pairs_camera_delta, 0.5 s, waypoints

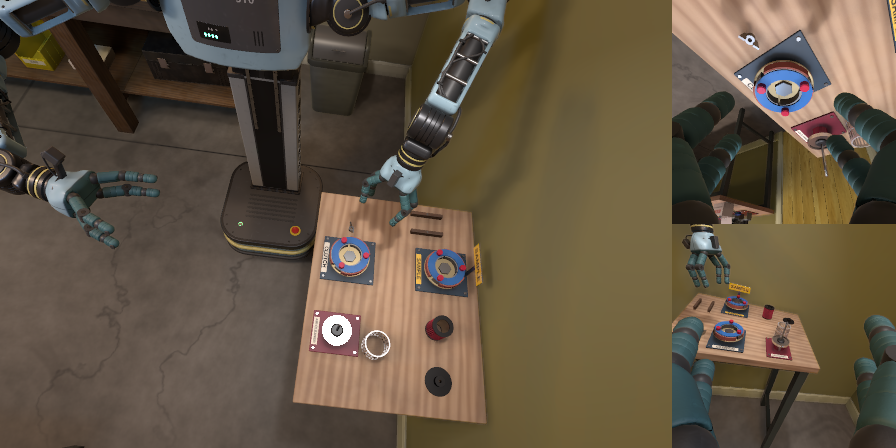R -364 -27 645, 96 29 3, -19 70 -69, 112, tips 19 -66 131, 19 66 131, -19 66 131, -19 -66 131. L 108 -42 838, -31 64 71, 76 61 -22, 70, tips 19 43 131, 19 -43 131, -19 -43 131, -19 43 131. Base. Camera 906, 9 -43 -90

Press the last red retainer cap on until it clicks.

R: position x=+0 y=+0 z=+0 | L: position x=+2 y=-1 z=+3 rotation rx=+0.3 ry=+0.5 rz=+0.4 grip=+1 thumb thumb_x=+0 thumb_y=-1 thumb_z=+0 index index_x=+0 index_y=-1 index_z=-1 middle middle_x=+0 middle_y=+0 middle_z=+0 ring ring_x=+0 ring_y=+1 ring_z=-1 | base forward=+0 left=+0 turn_left=+0.0
